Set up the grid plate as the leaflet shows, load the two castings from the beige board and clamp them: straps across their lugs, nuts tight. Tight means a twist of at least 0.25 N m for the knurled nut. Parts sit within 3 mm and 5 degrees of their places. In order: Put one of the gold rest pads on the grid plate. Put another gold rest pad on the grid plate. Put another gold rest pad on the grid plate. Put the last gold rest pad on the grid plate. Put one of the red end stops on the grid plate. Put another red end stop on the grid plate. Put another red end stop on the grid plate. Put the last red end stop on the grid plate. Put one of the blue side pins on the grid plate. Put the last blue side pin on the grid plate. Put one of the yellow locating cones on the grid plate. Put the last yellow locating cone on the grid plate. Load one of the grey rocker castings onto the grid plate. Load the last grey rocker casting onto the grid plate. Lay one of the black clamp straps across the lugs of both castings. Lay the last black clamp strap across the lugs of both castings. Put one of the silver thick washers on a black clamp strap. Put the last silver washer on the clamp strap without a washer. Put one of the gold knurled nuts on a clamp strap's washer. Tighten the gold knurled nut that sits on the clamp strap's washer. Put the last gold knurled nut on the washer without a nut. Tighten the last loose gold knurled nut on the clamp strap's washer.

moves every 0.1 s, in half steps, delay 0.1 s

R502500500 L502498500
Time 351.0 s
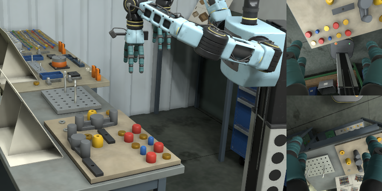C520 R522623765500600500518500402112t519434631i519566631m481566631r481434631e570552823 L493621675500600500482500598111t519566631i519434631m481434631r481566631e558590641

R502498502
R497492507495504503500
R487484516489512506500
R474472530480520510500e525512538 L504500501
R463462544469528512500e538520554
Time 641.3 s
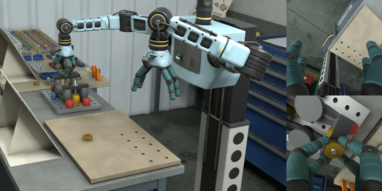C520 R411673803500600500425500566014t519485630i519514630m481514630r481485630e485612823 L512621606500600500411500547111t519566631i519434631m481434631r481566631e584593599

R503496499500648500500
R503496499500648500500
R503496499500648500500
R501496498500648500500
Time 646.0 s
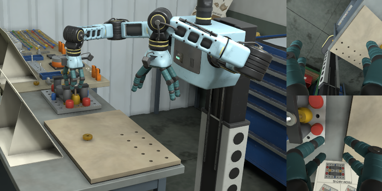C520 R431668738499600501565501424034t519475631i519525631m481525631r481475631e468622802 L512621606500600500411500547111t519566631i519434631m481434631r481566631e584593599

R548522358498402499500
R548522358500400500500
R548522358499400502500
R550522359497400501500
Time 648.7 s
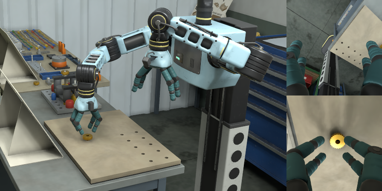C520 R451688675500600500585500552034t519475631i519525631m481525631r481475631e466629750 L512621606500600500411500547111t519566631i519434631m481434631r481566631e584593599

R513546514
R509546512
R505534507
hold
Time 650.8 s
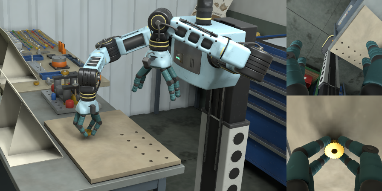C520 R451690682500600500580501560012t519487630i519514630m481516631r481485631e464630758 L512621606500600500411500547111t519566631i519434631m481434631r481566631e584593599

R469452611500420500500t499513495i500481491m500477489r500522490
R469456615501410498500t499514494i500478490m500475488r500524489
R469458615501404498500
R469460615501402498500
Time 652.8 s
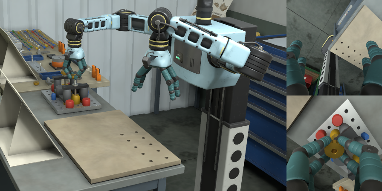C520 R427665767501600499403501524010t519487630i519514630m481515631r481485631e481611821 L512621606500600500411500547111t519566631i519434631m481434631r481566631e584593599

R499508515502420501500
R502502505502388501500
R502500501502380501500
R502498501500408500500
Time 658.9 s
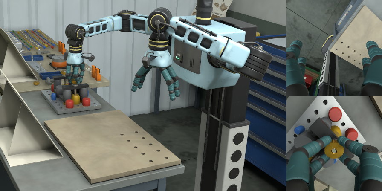C520 R428671769500600501464501407010t519487630i519514630m481515631r481485631e483612822 L512621606500600500411500547111t519566631i519434631m481434631r481566631e584593599

R504498502500510500500i502478489m502476488r502524488
Ri502478489m502476488r502524488
Ri502478489m502476488r502524488
Rt499509496i502483492m502482492r502518492
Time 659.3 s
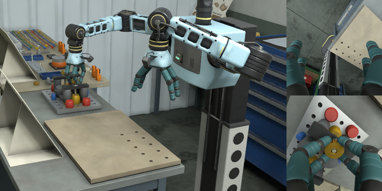C520 R428671769500600500457500410011t519487630i519514630m481516631r481485631e483612822 L512621606500600500411500547111t519566631i519434631m481434631r481566631e584593599

Rt500503499i501494498m501494498r501506498
R504500502500494500500t500499500i500501500m500501500r500499500
R502500501500476500500t500497500i500503500m500503500r500497500
R503500499500454500500t500495500i500504500m500504500r500495500
R503500499500418500500t499489500i500509500m500508500r500491500
R503500499500388500500t499489500i500510500m500508500r500491500
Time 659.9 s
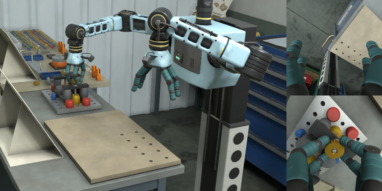C520 R428671770500600500476500403023t519481631i519520630m481521631r481479631e483612822 L512621606500600500411500547111t519566631i519434631m481434631r481566631e584593599

R502498501500368500500t499495500i500505500m500504500r500496500
R502498501500358500500m500501500e496494500
R502498501500354500500m500499500r500501500
R502498501499352502500
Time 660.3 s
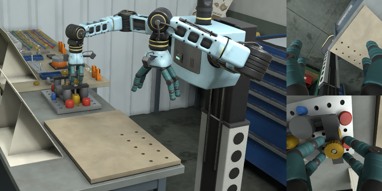C520 R428671770500600500547500412033t518476631i519525631m481525631r481475631e483611822 L512621606500600500411500547111t519566631i519434631m481434631r481566631e584593599

R502498501499352502500r500501500
R503500499500352500500
R503500499502352501500
R503500499502352501500
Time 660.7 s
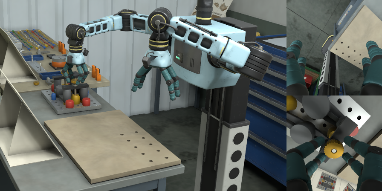C520 R428671770500600500592500462033t518476631i519525631m481524631r481476631e483611823 L512621606500600500411500547111t519566631i519434631m481434631r481566631e584593599

R502498501500352500500
R502498501500352500500
R502498501500352500500
R502498501499352502500
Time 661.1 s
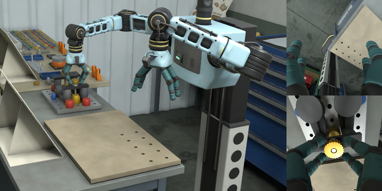C520 R428671769500600500588500548033t518476631i519525631m481524631r481476631e483611822 L512621606500600500411500547111t519566631i519434631m481434631r481566631e584593599

R502498501500352500500
R502498501500352500500
R502498501500352500500
R502498501499352502500
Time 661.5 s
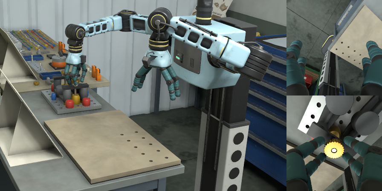C520 R428671769501600500527500596033t518476631i519525631m481524631r481476631e483612822 L512621606500600500411500547111t519566631i519434631m481434631r481566631e584593599

R504500502500352500500
R504500502500352500500
R503500499500352500500e494494499
R503498499500352500500
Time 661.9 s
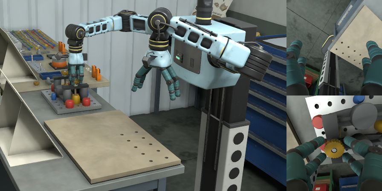C520 R428671770501600500451500587033t518476631i519525631m481524631r481476631e483612822 L512621606500600500411500547111t519566631i519434631m481434631r481566631e584593599

R503498499500352500500
R502498501500352500500
R502498501500352500500
R502498501500352500500
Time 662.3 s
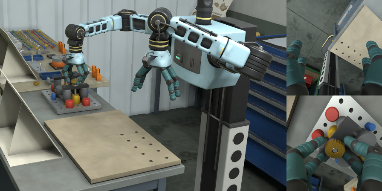C520 R428671769500600500403500526033t518476631i519525631m481524631r481476631e483611822 L512621606500600500411500547111t519566631i519434631m481434631r481566631e584593599

R502498501500352500500
R502500501500358500500
R502500501500396500500
R503500499500438500500
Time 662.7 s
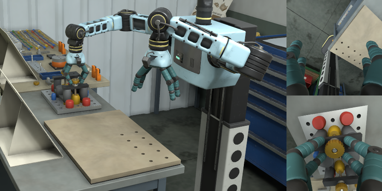C520 R428671770500600500411500454033t518476631i519525631m481524631r481476631e483611822 L512621606500600500411500547111t519566631i519434631m481434631r481566631e584593599

hold
hold
hold
R502498501
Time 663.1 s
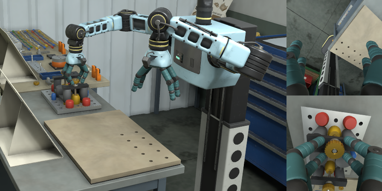C520 R428671769500600500417500444033t518476631i519525631m481524631r481476631e483611822 L512621606500600500411500547111t519566631i519434631m481434631r481566631e584593599

hold
Rt500505501i500495501m500494500r500506500
Rt500511501i500489501m500488500r500512500
R502498501500502500500t500511500i500489500m500488500r500512500
Rt500502499i500497499m500497499r500503499
R502500501500506500500t500504497i500493496m500491495r500508496
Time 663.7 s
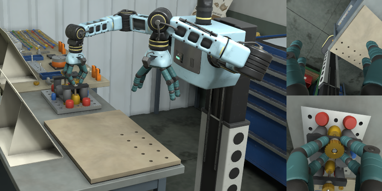C520 R428671770500600500417500444017t518484632i519517632m481518632r481483632e483611822 L512621606500600500411500547111t519566631i519434631m481434631r481566631e584593599

R502500501500522500500t500508496i500486494m500484493r500515493
R502498501500546500500t500509496i500485494m500483493r500516493
R504498500500580500500i500487495r500514494
R504498500500612500500i500488495m500485494r500514494
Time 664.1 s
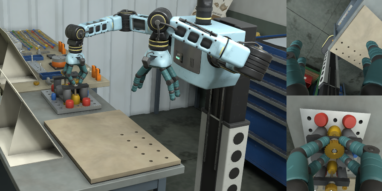C520 R428672769500600501410501456014t519485630i519515630m481516631r481484630e483611822 L512621606500600500411500547111t519566631i519434631m481434631r481566631e584593599

R504498502500632500500i500487494m500484493r500515493
R504498502500642500500t500509496i500484493m500481491r500518492
R504496502500646500500t500511496i500482492m500479490r500520491
R504496502499648502500m500478490
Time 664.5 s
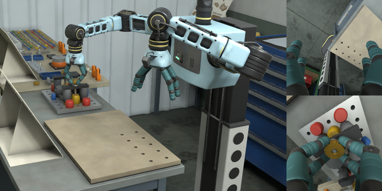C520 R428672769501600500403501523014t519486629i519515630m481516630r481485630e483612822 L512621606500600500411500547111t519566631i519434631m481434631r481566631e584593599

R504496500499650502500i500481492r500521490
R504496500499650502500t499511495i500481491
R504496500500648500500
R504496500500648500500e497496501
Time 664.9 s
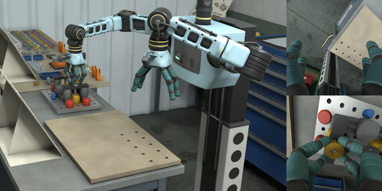C520 R428672770500600500448500586013t519486629i519515630m481515630r481485630e483612822 L512621606500600500411500547111t519566631i519434631m481434631r481566631e584593599

R504496500500648500500
R504496500500648500500
R504496500500648500500
R504496500500648500500
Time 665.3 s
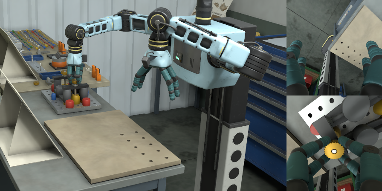C520 R428672770501600500524500597013t519486629i519515630m481515630r481485630e483611822 L512621606500600500411500547111t519566631i519434631m481434631r481566631e584593599

R504496500500648500500
R504496500500648500500
R504496500500650500500
R504496500500650500500
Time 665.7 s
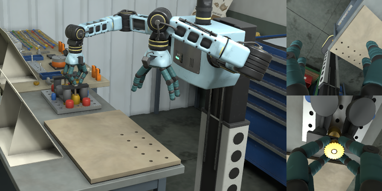C520 R428672770500600499586500551012t519486629i519514630m481515630r481485630e483611823 L512621606500600500411500547111t519566631i519434631m481434631r481566631e584593599

R504496500500648500500
R504496500500648500500
R504496500500648500500
R504496500500648500500
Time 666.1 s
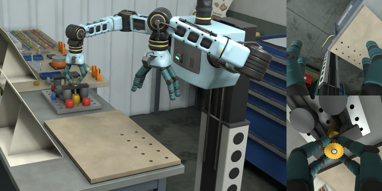C520 R428672770500600499597500474012t519486629i519514629m481515630r481485630e484612823 L512621606500600500411500547111t519566631i519434631m481434631r481566631e584593599

R504496500500648500500e495498497
R504496500500648500500
R504496500500648500500
R504496500500650500500
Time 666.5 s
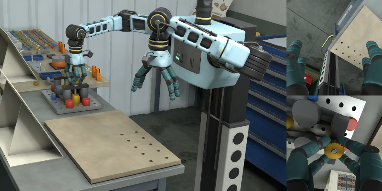C520 R428672770499600500549500413012t519486629i519514629m481515630r481485630e484611823 L512621606500600500411500547111t519566631i519434631m481434631r481566631e584593599

R504496500500650500500
R504496500500642500500
R504496500500604500500
R504496500500562500500
